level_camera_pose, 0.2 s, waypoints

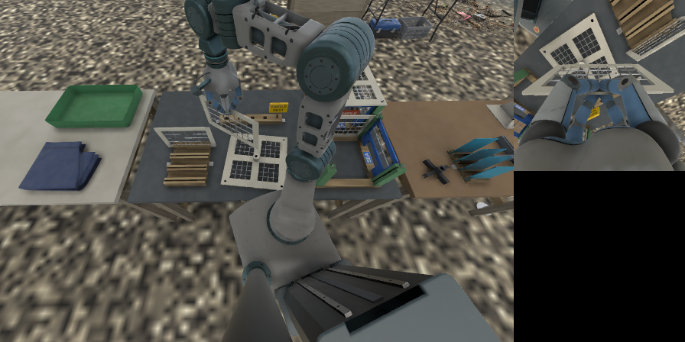R -105 440 461, -1 100 0, -20 0 98, 6, tips 0 -13 156, 13 0 157, 0 13 157, -13 0 157. Base. Camera 1534, 0 90 44, 100 0 0
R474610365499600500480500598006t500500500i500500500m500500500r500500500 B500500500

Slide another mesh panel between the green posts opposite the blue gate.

R501604365500600500507500600000t500525483i460500468m502461470r537500471
